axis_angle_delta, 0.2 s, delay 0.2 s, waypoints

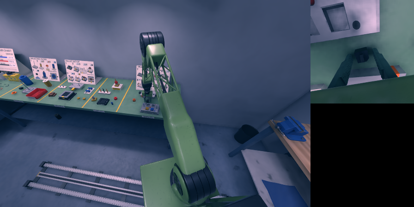R 870 60 14, 0 0 -100, 32 95 0, 56. Base. Camera 18 176 858, 68 -16 -72, -23 -97 0

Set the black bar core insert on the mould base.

position: 0.0 0.0 0.0; rotation: 0.19 0.23 -0.96 0.3; gripper: 1.6
base: 0.0 0.0 0.0
